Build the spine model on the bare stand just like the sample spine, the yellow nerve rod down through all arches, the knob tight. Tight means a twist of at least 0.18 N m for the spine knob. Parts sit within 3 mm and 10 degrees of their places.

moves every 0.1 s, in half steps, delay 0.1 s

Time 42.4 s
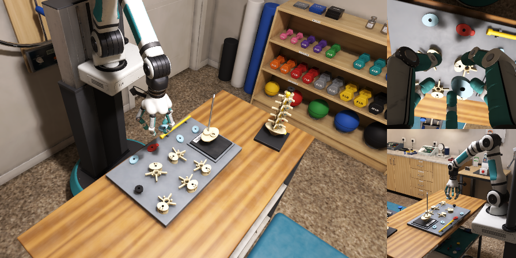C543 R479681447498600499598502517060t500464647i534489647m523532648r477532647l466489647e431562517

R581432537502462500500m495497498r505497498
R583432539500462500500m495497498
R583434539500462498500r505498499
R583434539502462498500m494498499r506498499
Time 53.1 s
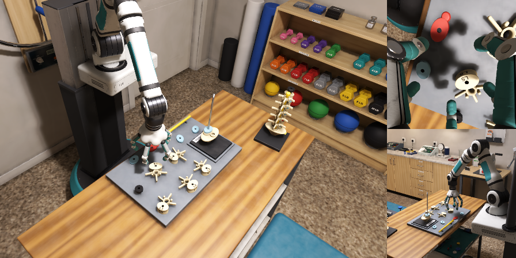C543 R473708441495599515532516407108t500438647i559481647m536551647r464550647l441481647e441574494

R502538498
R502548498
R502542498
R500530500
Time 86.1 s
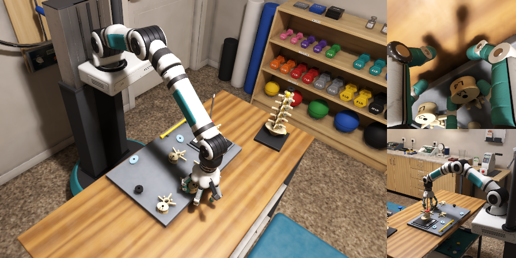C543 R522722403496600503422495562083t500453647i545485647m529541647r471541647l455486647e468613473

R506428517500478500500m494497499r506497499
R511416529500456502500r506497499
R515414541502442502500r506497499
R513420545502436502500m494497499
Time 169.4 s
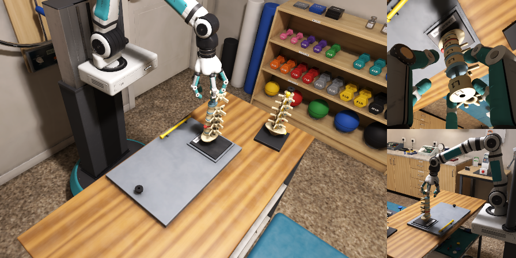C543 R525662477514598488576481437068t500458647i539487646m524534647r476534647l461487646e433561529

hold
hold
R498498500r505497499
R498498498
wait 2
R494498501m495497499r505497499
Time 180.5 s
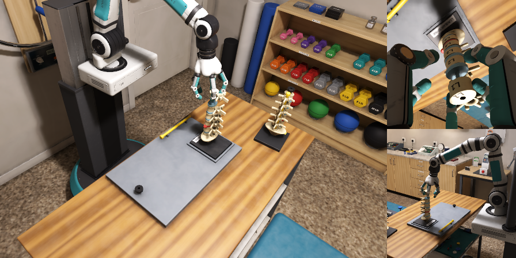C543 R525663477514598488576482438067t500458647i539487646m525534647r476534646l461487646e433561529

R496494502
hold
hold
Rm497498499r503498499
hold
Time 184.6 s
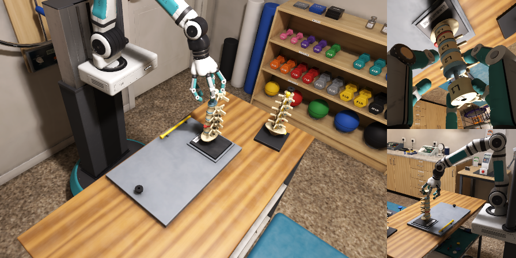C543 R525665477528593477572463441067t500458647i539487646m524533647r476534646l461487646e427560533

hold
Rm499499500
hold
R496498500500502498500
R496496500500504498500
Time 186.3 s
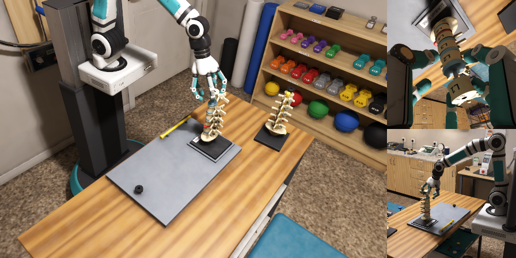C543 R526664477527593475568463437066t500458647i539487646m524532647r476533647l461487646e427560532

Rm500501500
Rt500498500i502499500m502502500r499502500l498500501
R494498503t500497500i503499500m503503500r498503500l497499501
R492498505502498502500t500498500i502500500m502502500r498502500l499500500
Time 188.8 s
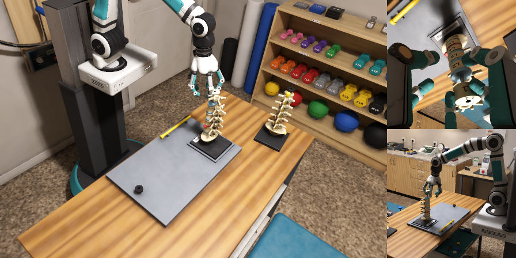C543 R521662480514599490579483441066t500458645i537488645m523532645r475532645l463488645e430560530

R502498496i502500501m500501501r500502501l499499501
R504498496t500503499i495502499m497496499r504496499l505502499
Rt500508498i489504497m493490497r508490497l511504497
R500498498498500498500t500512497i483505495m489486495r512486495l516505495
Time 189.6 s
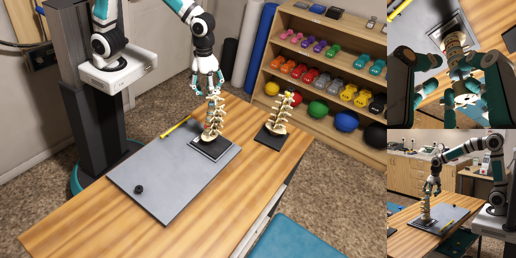C543 R523662479516598488578480441053t500463645i531490645m520526645r478525645l469490644e430560530

Rm505511502r497512502
Rm503508501r499508501
Rm501504500r501504500
Rm500501500
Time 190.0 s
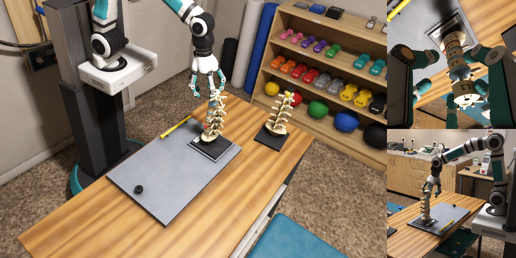C543 R523662479516598487578479441075t500459647i539487647m527539648r473539648l461487646e430560531

Rm498497499r502499500
Rm497495499r502498500
Rm497494499r502497500
Rm496495499r502496499
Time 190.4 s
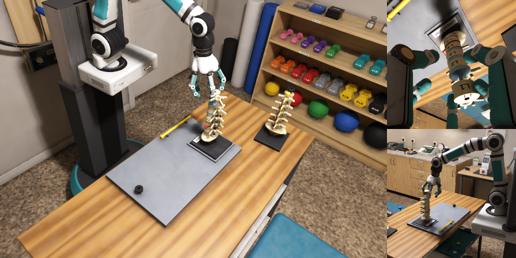C543 R523662479516598487578479441073t500459647i539487647m527537647r474539648l461487646e430560531

Rm497496499r502496499
Rm497497499r503496499
Rr503496499
Rr503496499
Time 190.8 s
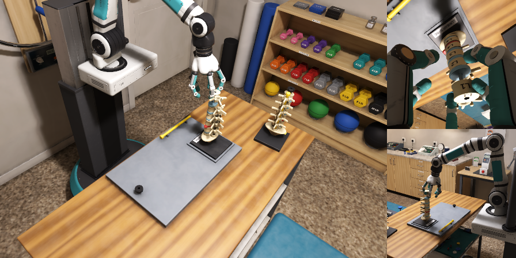C543 R523662479516598487578479441068t500459647i539487647m525533646r474536647l461487646e430560531

Rr503496499
Rr504496499
hold
hold
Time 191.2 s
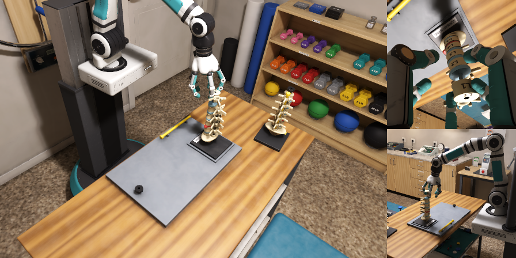C543 R523662479516598487578479441067t500459647i539487647m524532646r475533647l461487646e430560531

Rm498500500
Rr504498499
R496500500498498498500
R494502501496496496500
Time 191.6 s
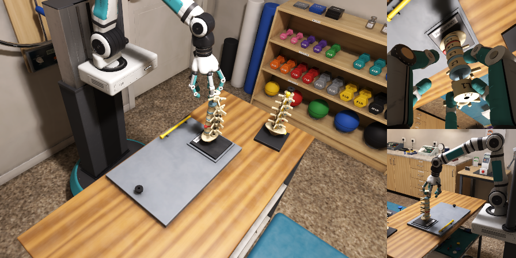C543 R523662479516598487578479441067t500459647i539487647m524533647r475533647l461487646e430560531

R494506501491492495500
R492508499491486495500
R491510495493478495500r504499499
R491510491496470496500m498500500
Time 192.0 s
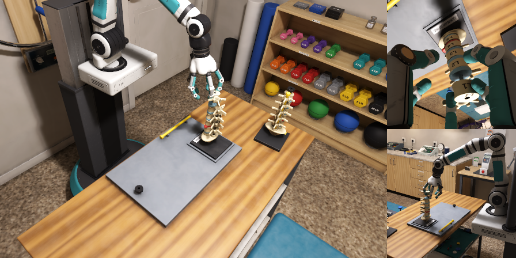C543 R522664479521596483582474449066t500459647i539487647m524533647r475532647l461487646e428560532

R493510489498466498500
R492510487500464498500r504500499
R494510487500462498500
R494508487500462500500m500501499r504501499
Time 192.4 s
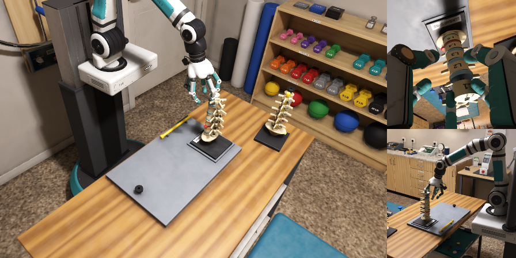C543 R521666476526596488591471471065t500459647i539487647m523533647r476532646l461487646e427560531

R497506488500466500500
R497506490500470500500
R497506492500476500500
R497506494500484500500r503501500
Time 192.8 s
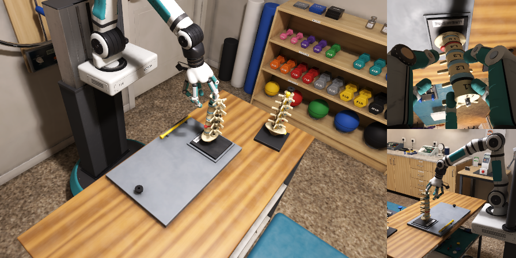C543 R520668474528596495596471494066t500459647i539487647m524533646r476532646l461487646e429560529

R498504498500492500500m500501501
Rr503502500
hold
Rm500501501
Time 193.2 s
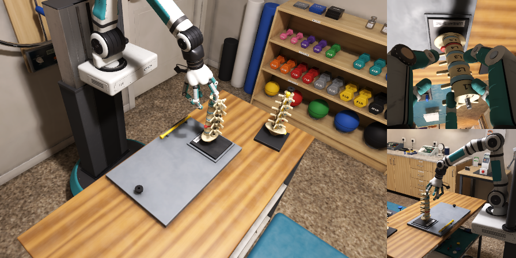C543 R520669473529596496596471499067t500459647i539487647m524534646r476533646l461487646e430560528

hold
R498498498500494500500
R500498496500486500500
R499500492500480500500
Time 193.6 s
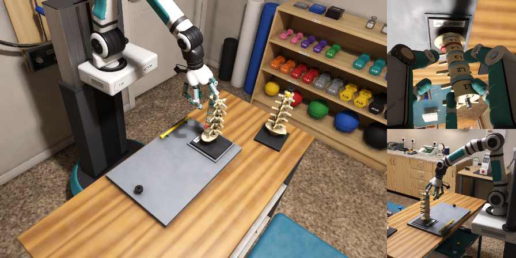C543 R520669473529596497596471501067t500459647i539487647m524534647r476533646l461487646e430560528

R499500492500476500500r504501500
R497500494500480500500t500498500i503499500m501502499r502503500l497499500
R494500497500488500500t500494500i506498500m504506499r500507500l494498500
R490500499t500491500i509497500m507510499r497511500l491497500
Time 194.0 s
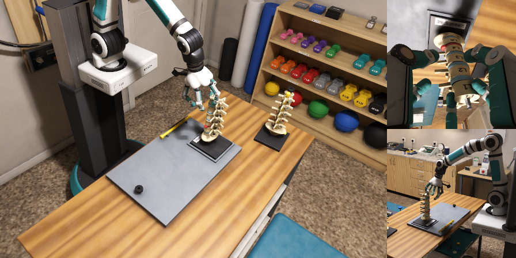C543 R520669472529596501595471515069t500458647i540487647m525534647r475534646l460487646e431561526

R488500499t500489500i510497500m507509500r494514500l490497500
R488498499t500491499i509497500m505507500r492513499l491497500
R486500498t500494500
R486500498t500497500i504499500r497500500
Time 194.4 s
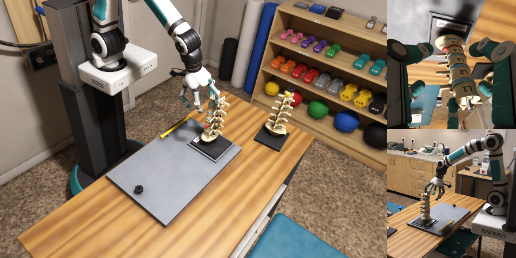C543 R518669472529596501594472516095t500446647i551483647m532544646r469549646l449483646e431561527

R486500498r499496500
R488500497r500495501
hold
hold
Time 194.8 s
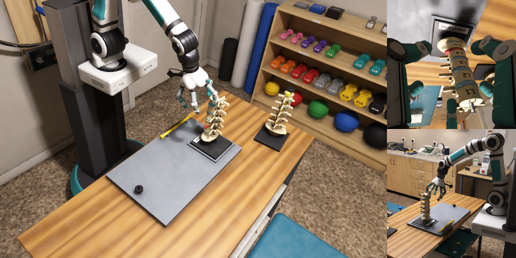C543 R516670471529596501594472516097t500444647i553483647m533545646r467546646l447483646e429560527

hold
R472486497500504500500
R451474497500508502500
R459474515501526510500
R485484532502546518500t500502500i499500500m499499500r501499500l501501500
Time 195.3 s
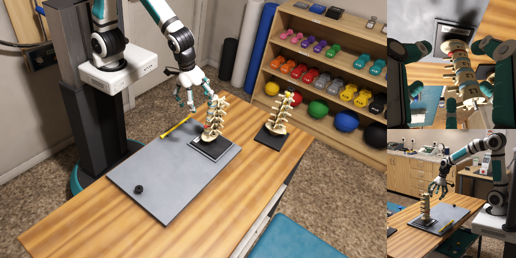C543 R511667471528596501595472513096t500444647i553483647m533545646r467545647l447483646e426560530

R505492542502558520500t500501500
R513494543504562520500t500505499i493502499m496494499r504494499l507502499
R515494543508562521500t500502500i498501500m499498500r502498500l502501500
R516494538512562519500t500504500i495502500m497496500r503496500l505501500
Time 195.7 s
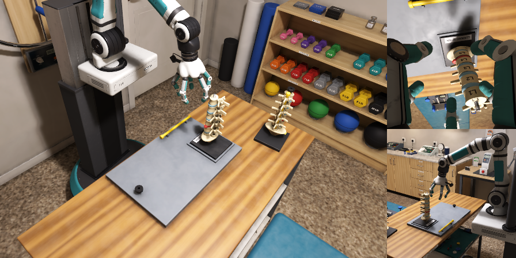C543 R510665479514599494596485475093t500446647i552483647m531544646r468544647l449484646e424559532

R515496530512554515500t500500501i501500500m501501500r500501500l499500500
R511496525509542511500m501501500l499500500
R506498513507524505500t500499500
hold
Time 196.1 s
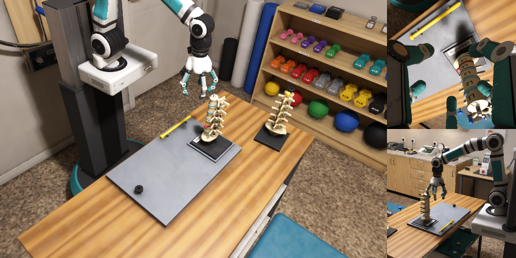C543 R513664486501600499580499440088t500448647i549484646m530542646r470542647l451484646e431560530

hold
R496498500500500500500
hold
R498498500
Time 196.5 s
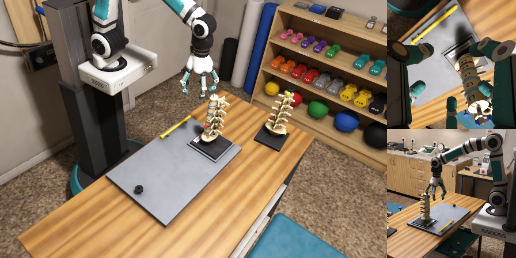C543 R514664486500600500577500437089t500448647i550484646m531543646r469543646l450484646e431560530

R500498498
R509504489
R522508479
R529510473
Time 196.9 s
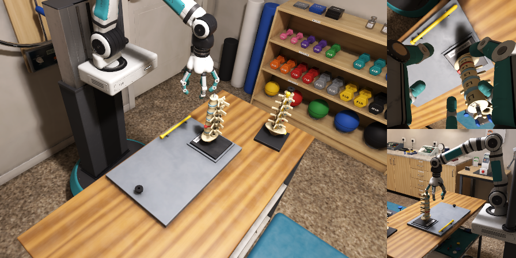C543 R515664486500600500577500437089t500448647i550484646m531543646r469543646l450484646e432561529

R529506473
R525502475
R522498479
R516498482
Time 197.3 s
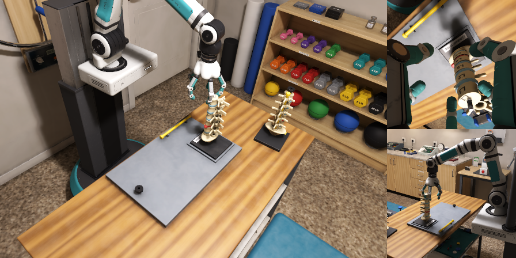C543 R521666480500600500578500437089t500448647i550484646m531543646r469543646l450484646e439563525

R513498487
R511500489
R509498491
R505498493
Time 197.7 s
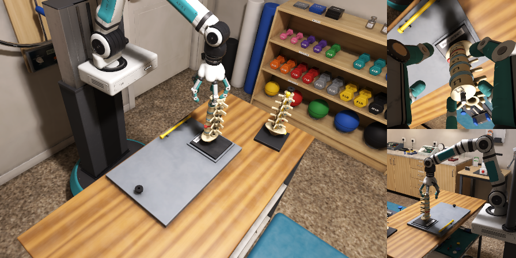C543 R525666477500600500577500437089t500448647i550484646m531542646r469543646l450484646e443564523

R500498498m500501501
R485500510m500502501
R470500521
R465498526
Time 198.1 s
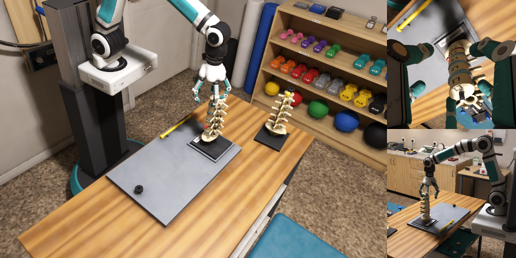C543 R525666477500600500577500437089t500448647i550484646m531542647r469542646l450484646e443564523

R466496524
R477498515
hold
hold
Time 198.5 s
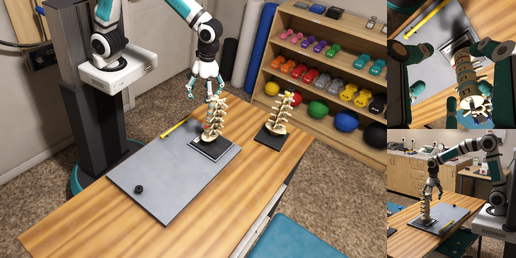C543 R519666482500600500577500437089t500448647i550484646m531543647r469542646l450484646e437562526

hold
R485490510
R474484519
R470482519
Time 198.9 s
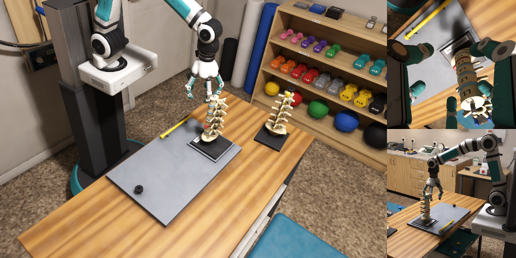C543 R518666483500600500577500437089t500448647i550484646m531543647r469543646l450484646e436562527

R475486515
R485492510
hold
hold
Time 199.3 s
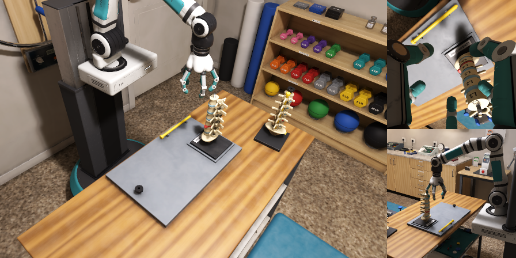C543 R514663486500600500577500437089t500448647i550484646m531543647r469543646l450484646e431560530

hold
R498496498
R498488498e500492500
R498478498e500480500
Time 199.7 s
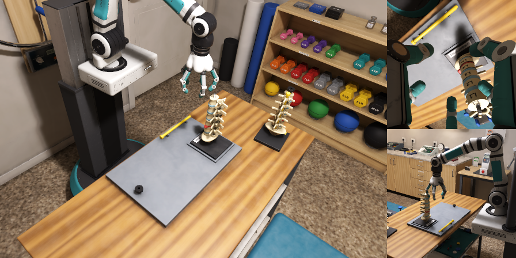C543 R514663486500600500577500437089t500448647i550484646m531543647r469543646l450484646e431560530

R498466500e502466500
R496458500e500458500
R496448500e498456500
R498446498e498458500
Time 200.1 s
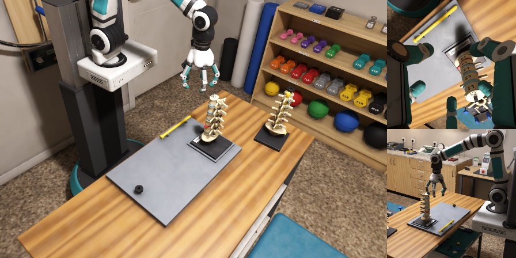C543 R514656486500600500577500437089t500448647i550484646m531543647r469543646l450484646e431554530

R498452498e500458500
R496454498e500458500
R496458500e500458500
R498456500e502458500
